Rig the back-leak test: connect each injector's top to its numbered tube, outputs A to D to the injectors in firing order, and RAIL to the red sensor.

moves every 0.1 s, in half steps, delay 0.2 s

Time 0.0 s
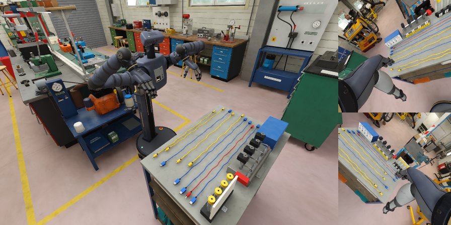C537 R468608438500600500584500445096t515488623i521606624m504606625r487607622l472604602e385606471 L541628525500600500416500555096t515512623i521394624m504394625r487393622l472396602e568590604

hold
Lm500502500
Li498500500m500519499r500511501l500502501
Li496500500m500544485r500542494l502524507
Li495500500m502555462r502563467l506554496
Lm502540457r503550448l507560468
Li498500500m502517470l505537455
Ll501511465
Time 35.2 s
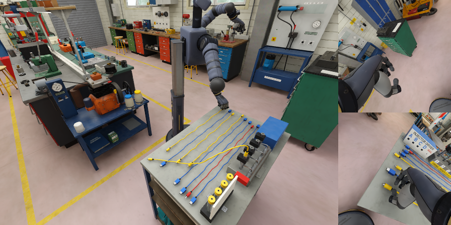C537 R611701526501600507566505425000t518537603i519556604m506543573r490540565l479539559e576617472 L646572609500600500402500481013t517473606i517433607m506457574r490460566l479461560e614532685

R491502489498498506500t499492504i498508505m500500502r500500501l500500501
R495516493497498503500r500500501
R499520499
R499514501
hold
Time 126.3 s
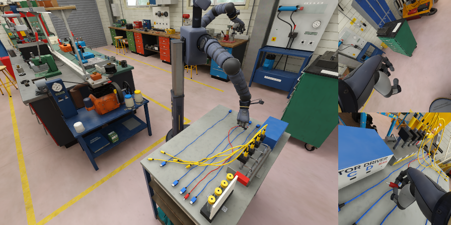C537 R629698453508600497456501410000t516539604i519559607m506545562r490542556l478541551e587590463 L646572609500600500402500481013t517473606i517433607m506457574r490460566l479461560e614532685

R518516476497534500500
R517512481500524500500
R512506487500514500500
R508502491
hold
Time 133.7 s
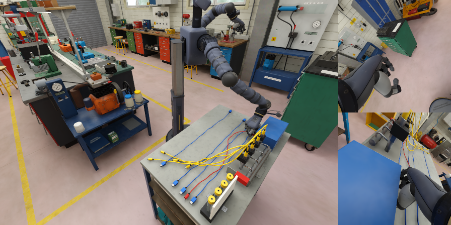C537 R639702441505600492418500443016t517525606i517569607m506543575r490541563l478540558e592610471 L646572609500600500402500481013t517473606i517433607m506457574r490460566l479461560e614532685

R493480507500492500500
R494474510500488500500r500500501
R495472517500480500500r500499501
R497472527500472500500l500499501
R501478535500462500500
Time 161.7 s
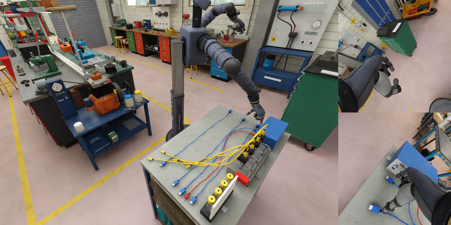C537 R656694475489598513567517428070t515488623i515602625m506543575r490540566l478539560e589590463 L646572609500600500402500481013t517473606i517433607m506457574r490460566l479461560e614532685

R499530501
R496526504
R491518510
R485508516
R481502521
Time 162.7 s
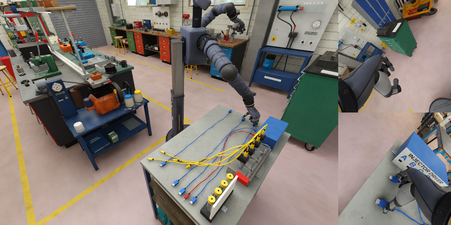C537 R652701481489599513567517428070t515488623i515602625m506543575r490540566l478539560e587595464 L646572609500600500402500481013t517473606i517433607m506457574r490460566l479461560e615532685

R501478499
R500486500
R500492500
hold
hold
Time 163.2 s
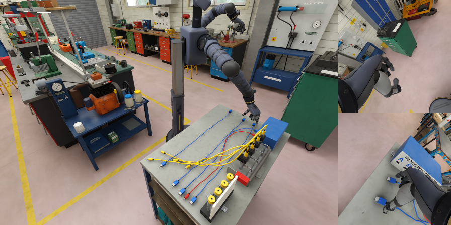C537 R651696481489599513567517428070t515488623i515602625m506543575r490540566l478539560e588590463 L646572609500600500402500481013t517473606i517433607m506457574r490460566l479461560e615532685

hold
R504502496498498496500t500508501i500492500
R506506490497492492500t500512501i500489500
R509510481498488487500t500512501i500489499
R513512477496484483500t500510498i500489489
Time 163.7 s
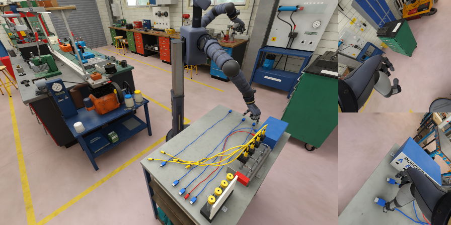C537 R652697480491599512570514430058t515495624i516594626m506543575r490540566l478539560e588590463 L646572609500600500402500481013t517473606i517433607m506457574r490460566l479461560e615532685

R514512475495482482500t500511491i500488482
R511512478496482483500t501513483i501490485
R510508482498486485500t500509485i501491493e500500500
R506506487499490489500t500511491i501491499
R504502493t501510497i501495500
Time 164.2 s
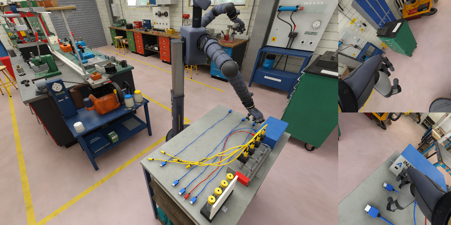C537 R656700473505600508581501441030t516515610i516576608m506543575r490540566l478539560e587590463 L646572608500600500402500481013t517473606i517433607m506457574r490460566l479461560e614532685

Rt500504499i500497499m500500499
R500500500t501512496i502486494m500500497r500500498l501501498
Rt500500499i500499500m500500499r500500501l501500500
Rt501500500m500500501r500500501
Rr500500501l500500501
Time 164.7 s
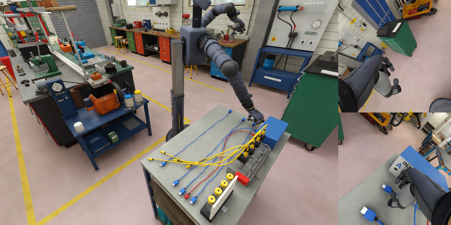C537 R656700472507599508582499443010t517528605i518563605m506543573r490540565l479539559e587590463 L646572609500600500402500481013t517473606i517433607m506457574r490460566l479461560e614532685

R500502500t500500501
R499512501
R499524501500502500500
R499534501
R500536500499502499500
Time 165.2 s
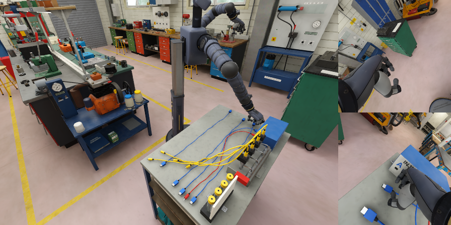C537 R656702472507599508582499442016t517525607i517569608m506543574r490540566l479539560e586591463 L646572609500600500402500481013t517473606i517433607m506457574r490460566l479461560e614532685

R500532500
R499522501
R499512501
hold
hold
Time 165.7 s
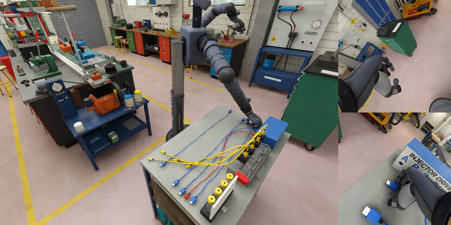C537 R656710473507599508581498441016t517525606i517569608m506543574r490540566l479539560e584601466 L646572609500600500402500481013t517473606i517433607m506457574r490460566l479461560e614531685

hold
Rt501504501i501496500
Ri501495500
Ri500495500
Rt500503500i500495500
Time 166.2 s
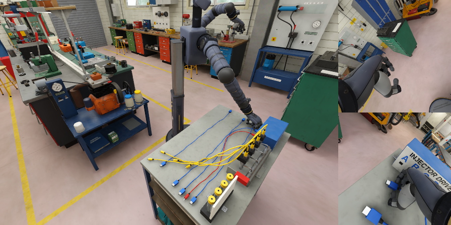C537 R656710473507599508581499441012t517527606i518566608m506543574r490540566l479539560e584601466 L646572609500600500402500481013t517473606i517433607m506457574r490460566l479461560e615532685

Ri500495500
Rt500502500i501495500
Rt500503500i501495500
Rt500505498i501494497m500500499r500500499l500500499
Rt502518491i503483489m500500497r500500497l500500498
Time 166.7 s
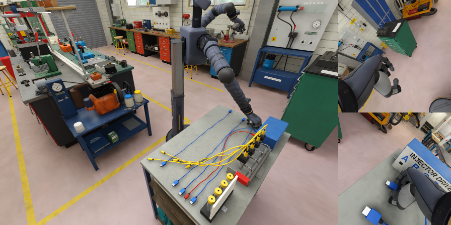C537 R656710472507599507581498441007t517530606i518560608m506543574r490540566l479539560e584601466 L646572609500600500402500481013t517473606i517433607m506457574r490460566l479461560e614532685

Rt504529481i506475478l501500497
Rt505531478i507472475m500500497r500500497
Rt505533476i507470473m500500497r500500497l501501497
Rt505532476m500500497r500500497
Ri508468473m500500497r500500497l500500498
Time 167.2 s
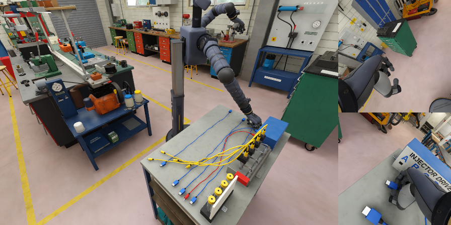C537 R656710472508599507581498441005t518533606i518561608m506543570r490540562l479539556e584601466 L646572609500600500402500481013t517473606i517433607m506457574r490460566l479461560e614532685

Rm500500497r500500497l500500498
hold
R500502500m500500497r500501498l500501498
R499496501501502501500
R497488503500504503500
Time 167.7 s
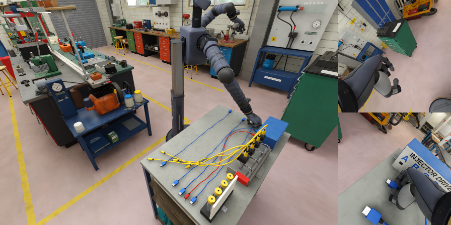C537 R656710473508599507581498441004t519534606i518562608m506543566r490540559l479540553e584601466 L646572609500600500402500481013t517473606i517433607m506457574r490460566l479461560e614532685

R496478504499506501500i508467472m500501498r500501498l500501499
R492468503500512500500
R487460502501520501500
R484458497502530504500t503529476r499502499
R481464488503540508500
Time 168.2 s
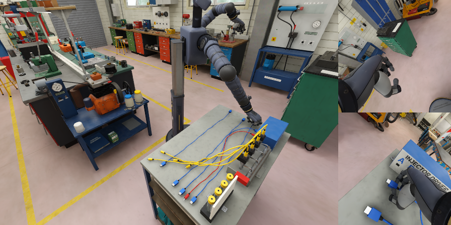C537 R655703473507599507575499434004t519534606i518563608m506544563r490542556l478542551e585594464 L646572609500600500402500481013t517473606i517433607m506457574r490460566l479461560e614532685

R481472483504548511500
R480478480502554510500
R478482480501558508500
R477488487499558504500
R477496493496558502500
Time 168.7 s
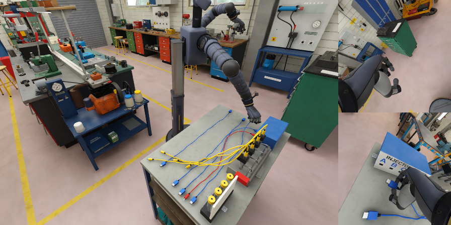C537 R649696469503600507537505407004t519535606i518563608m506544563r490543556l478542551e587589463 L646572609500600500402500481013t517473606i517433607m506457574r490460566l479461560e614532685

R480504498491558498500
R487508502488558495500
R493514502489558498500
R500516497489560498500
R507516493491560498500
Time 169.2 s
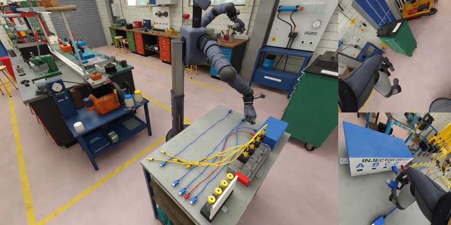C537 R645696468506600499489499401004t519535606i518563608m506544563r490543556l478542551e586599465 L646572609500600500402500481013t517473606i517433607m506457574r490460566l479461560e614532685

R512516489496558499500
R516514485497552500500
R517512483497546500500
R516508485499534501500
R512506487500524500500
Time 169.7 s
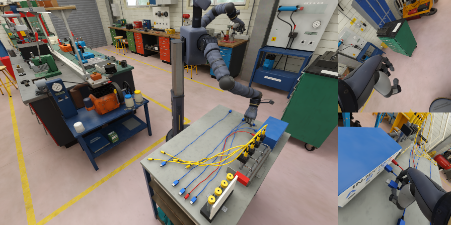C537 R648701464504599490437494423004t519535606i518563608m506544563r490543556l478542551e592619476 L646572609500600500402500481013t517473606i517433607m506457574r490460566l479461560e614532685

R509502490499512499500
R507500493499504499500
hold
R501500499500500500500
hold
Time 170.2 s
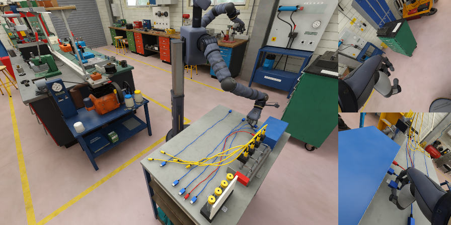C537 R650702462502599489428494431004t519535606i518563608m506544563r490543556l478542551e595622479 L646572609500600500402500481013t517473606i517433607m506457574r490460566l479461560e614532685

hold
hold
R504498498
R508496494
R511496494e511494499
R508496494500502500500
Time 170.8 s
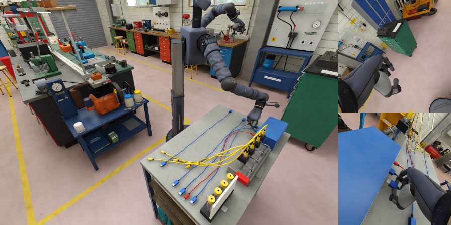C537 R651701461502599489428494431004t519535606i518563608m506544563r490543556l478542551e596622480 L646572609500600500402500481013t517473606i517433607m506457574r490460566l479461560e614532685

R505498497
hold
R500500500
hold
hold
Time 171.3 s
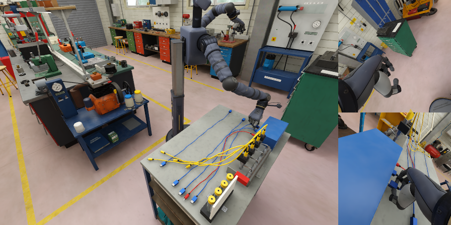C537 R653701460502599489428494431004t519535606i518563608m506544563r490543556l478542551e598621480 L646572609500600500402500481013t517473606i517433607m506457574r490460566l479461560e614532685

R500498497501500499500
R502498494
R507500493497500503500
R509500492493500507500
R508500494491500510500
R508498494492500509500
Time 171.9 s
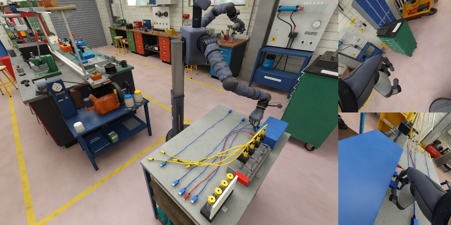C537 R653701459502599489428494431004t519535606i518563608m506544563r490543556l478542551e598622480 L646572609500600500402500481013t517473606i517433607m506457574r490460566l479461560e614532685

Rt503528478i508466471m500501500
R505498494497500500500
hold
hold
Ri509465470m499495505
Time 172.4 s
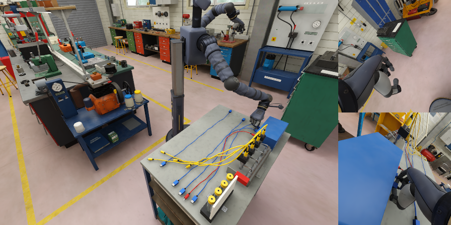C537 R653701458496599484428486432004t517536606i518564608m506545563r490543556l478542551e602623483 L646572609500600500402500481013t517473606i517433607m506457574r490460566l479461560e614532685

Rm499496507
R507498495500498500500m500497508
Rm500497508
Rm500496507
Ri509465470m500496506
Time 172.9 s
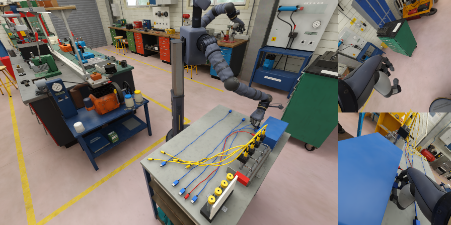C537 R654701458495599484428486432002t517536606i517564608m506541571r490543556l478542551e602624483 L646572609500600500402500481013t517473606i517433607m506457574r490460566l479461560e614532685

Rm500496507
hold
hold
R508498494496508499500
R511498491491514498500
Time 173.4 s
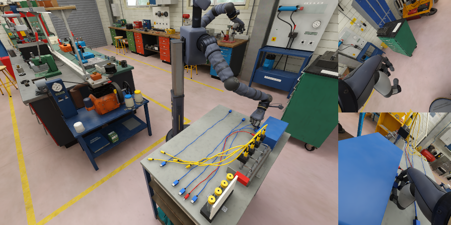C537 R654701458495599484428486432000t517536606i517564608m506534582r490543556l478542551e602624483 L646572609500600500402500481013t517473606i517433607m506457574r490460566l479461560e614532685

R516498488491512498500
R519498485493508499500m500499505
R522498482m500499509
R520500480m500501511
R520498480m500503512
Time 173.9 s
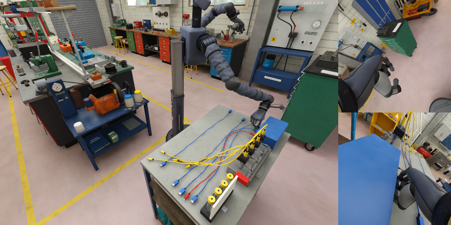C537 R655701457495598479422483439000t514537605i517565609m506533580r490543556l478542551e606625487 L646572609500600500402500481013t517473606i517433607m506457574r490460566l479461560e614532685

Rm500506514
Rm500508515
hold
hold
R511500491
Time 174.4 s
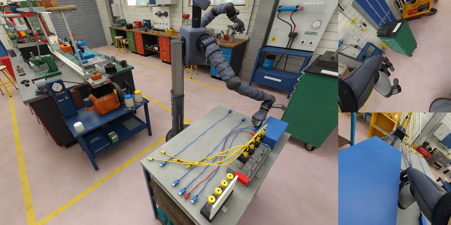C537 R656701456495598479422483440000t514538605i517566609m506535591r490543556l478542551e608625488 L646572609500600500402500481013t517473606i517433607m506457574r490460566l479461560e614532685

R512502489
R516502488
R516502488
R515502489
Rm500497494
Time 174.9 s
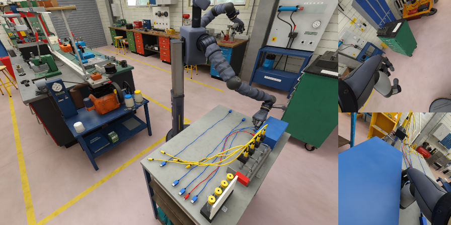C537 R657701455494598479422482440000t515539604i517567609m506536592r490543556l478542551e609625489 L646572609500600500402500481013t517473606i517433607m506457574r490460566l479461560e614532685

Rm499495489
Rm499495486
Rm500498495
R503500497503500500500m500501503
R496498502m501502506
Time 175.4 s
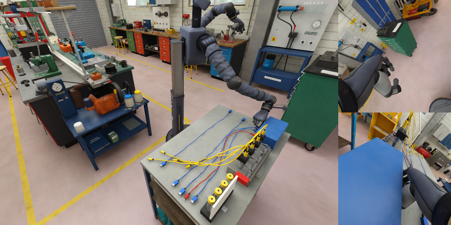C537 R658701455495597478422482440000t515539604i517567609m505531580r490543556l478542551e609625489 L646572609500600500402500481013t517473606i517433607m506457574r490460566l479461560e614532685

hold
hold
hold
Rt504519486i506468479
R499500501t501507496i502487495
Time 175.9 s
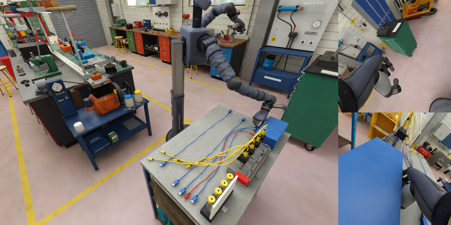C537 R657701455495598479422483439000t516539604i518567609m506533585r490543556l478542551e607625487 L646572608500600500402500481013t517473606i517433607m506457574r490460566l479461560e614532685

Rt500499500i500501500m500500499
Rt499498500i499503500m500500499
Rt499497500i499505500
Rt500497500
Rt501494501i500502499m500502498r500498502l500499502
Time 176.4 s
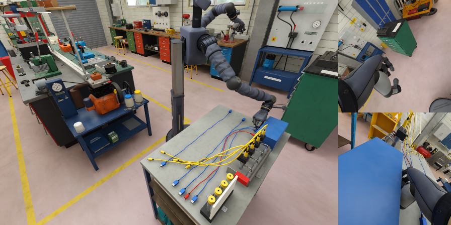C537 R657701455495598479422483440000t516537604i518568609m506533585r490543556l478542551e607625487 L646572608500600500402500481013t517473606i517433607m506457574r490460566l479461560e614532685

Rt501495502m500503498r500498504
R497500500t501496501i500500499m500503498
R486506507496500504500m500502497l501500502
R478510513493500507500
R485508511
